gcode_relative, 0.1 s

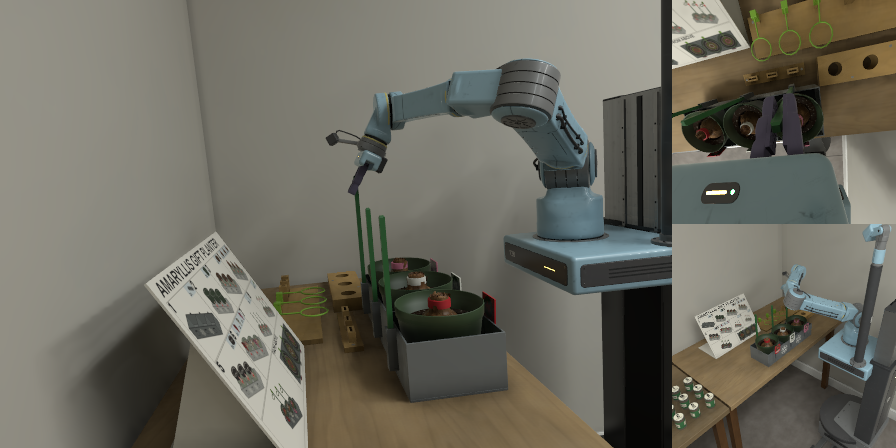R 586 26 316, 50 0 -86, 1 -100 0, 8. Base. Camera 684 1058 369, -5 -99 -12, -99 6 -9

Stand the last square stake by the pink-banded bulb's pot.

G91 G1 X-0.7 Y-0.5 Z-4.1 A0.0 B0.0 C0.0 S0.0
